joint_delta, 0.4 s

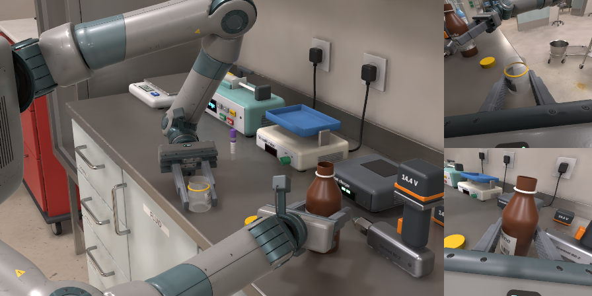R joints 68 16 -82 82 -67 15 -46, 699 211 69, 24 95 -21, 97 -25 0, 63. L joints 110 22 145 131 86 95 159, 422 281 20, 47 -82 -34, -87 -50 0, 48. Torso joints 679. Camera 827 -852 613, -28 89 -37, 96 29 -2

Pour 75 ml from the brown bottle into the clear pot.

R553510455529487464564494 L542485469528494490512492
